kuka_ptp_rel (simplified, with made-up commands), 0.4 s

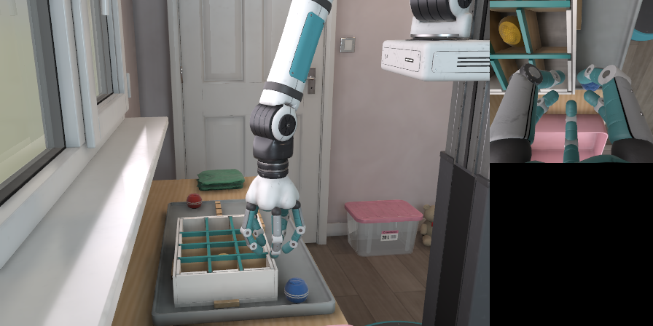R joints -39 65 91 0 23 -94, 477 336 847, 0 0 -100, -68 73 0, 40, tips 0 -28 146, 26 -9 146, 16 23 147, -16 22 147, -27 -8 147. Torso joints 877. Base. Camera 512 1178 1256, 2 -96 -27, -100 -2 -1

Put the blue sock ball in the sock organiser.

PTP_REL {A1 -5.00, A2 0.70, A3 1.88, A4 0.07, A5 -2.57, A6 4.93}
GRIP(40.3)
